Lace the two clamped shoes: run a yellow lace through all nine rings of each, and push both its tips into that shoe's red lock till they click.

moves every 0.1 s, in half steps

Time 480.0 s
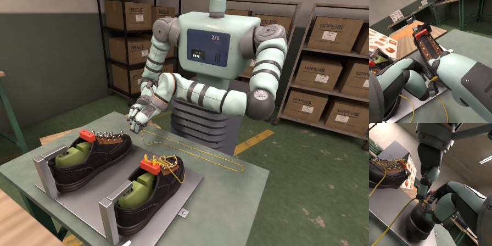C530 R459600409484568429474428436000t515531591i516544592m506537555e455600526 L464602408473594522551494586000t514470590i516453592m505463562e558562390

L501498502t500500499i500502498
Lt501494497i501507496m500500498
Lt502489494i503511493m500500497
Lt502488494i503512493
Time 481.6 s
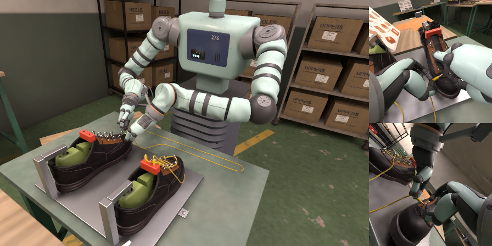C530 R451599402485578439503439421006t514526591i515553592m505536561e428585515 L459605398455584530538488592000t515469590i516456591m505462553e561566392

R479486480517480513500m500500501 L490508476511488515500
R488496488512484509500 L493508488506492510500
R495502496507488505500 L499506498
L501500502501498502500
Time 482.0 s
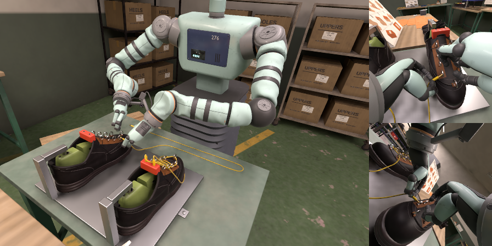C530 R448598399486582445518447417006t514526591i515553592m505536562e418573509 L456607395447578532534485593000t515469590i516456591m505462552e562569393

hold
hold
hold
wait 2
R502500499 L503498501498496504500e503500501
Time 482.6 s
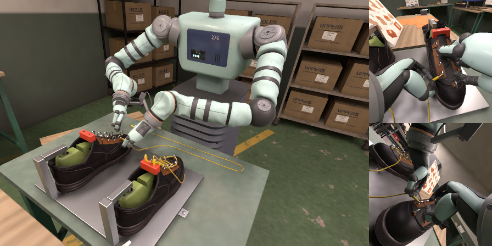C530 R448599399487582445518447417006t514526591i515553592m505536562e418573509 L456607395447578532533485593000t515469590i516456591m505462552e562569394

R501502497500502500500 L503498501496492509500
R502504496500504500500 L503500501497492511500
R502506496 L503498501499494510500
R502506496497502499500 L495494503
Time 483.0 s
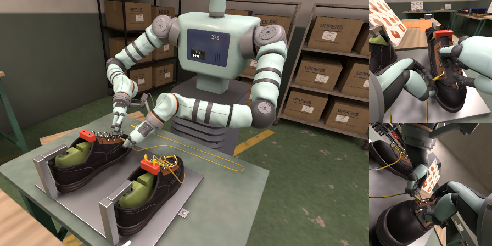C530 R448600398486582445517447417006t514526591i515553592m505536562e419575508 L456607395440575528529489595000t515469590i516456591m505462552e564572395

R502504496 L487490505
R501504497 L483488507498500501500
R501502497 L485490506
R502502499 L493492504
